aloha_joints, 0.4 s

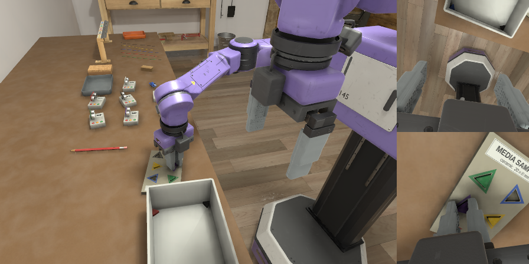R joints 87 13 90 52 51 107 75, 643 -105 31, 2 -4 -100, 94 34 1, 15. L joints 147 11 32 67 9 -107 57, 562 169 300, 0 0 -100, 0 -100 0, 94. Torso joints 649. Camera 763 374 520, -29 -74 -61, -94 35 2
[2.558, 0.200, 0.553, 1.162, 0.153, -1.874, 1.002, 1.00, 1.527, 0.225, 1.571, 0.899, 0.899, 1.875, 1.306, 0.16, 0.649]

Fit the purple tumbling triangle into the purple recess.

[2.558, 0.200, 0.553, 1.163, 0.152, -1.874, 1.002, 1.00, 1.517, 0.223, 1.571, 0.896, 0.898, 1.864, 1.311, 0.11, 0.649]
